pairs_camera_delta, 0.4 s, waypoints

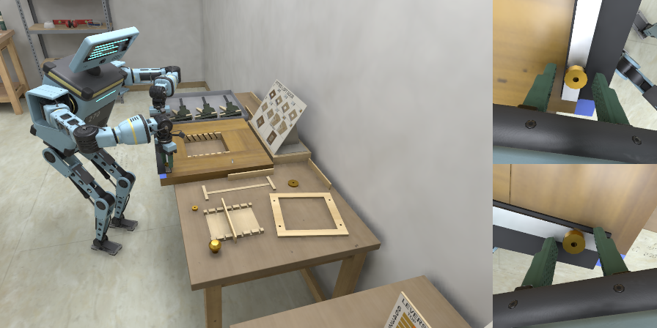R -378 -4 1525, -4 84 54, 72 40 -56, 44. L -491 -217 1845, -3 84 54, -97 10 -21, 44. Base. Camera 1712, 4 -84 -54

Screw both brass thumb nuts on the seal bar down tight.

R: position x=+0 y=+0 z=+0 rotation rx=+2.2 ry=-42.2 rz=-27.5 | L: position x=+0 y=+0 z=+0 rotation rx=+1.9 ry=-40.5 rz=-26.2 | base forward=+0 left=+0 turn_left=+0.0
